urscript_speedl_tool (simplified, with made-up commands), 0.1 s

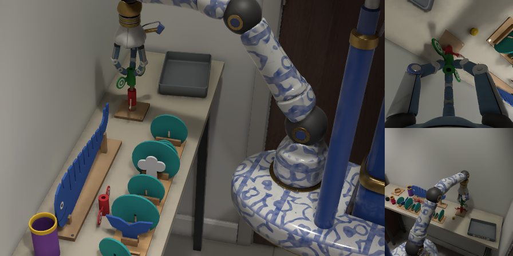R -144 983 1580, 0 100 0, -11 0 -99, 20, tips 0 -18 146, 15 8 146, -16 9 146. Base. Camera 1135, 2 60 80, 100 -3 0

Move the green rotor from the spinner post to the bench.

speedl(in_tool([0.001, 0.001, -0.149, 0.00, 0.00, 0.00]), a=5)
rq_move(247)
set_thumb([0.000, 0.000, 0.000])
set_index([-0.010, -0.009, 0.000])
set_middle([0.000, 0.000, 0.000])
set_base([0.000, 0.000, 0.00])
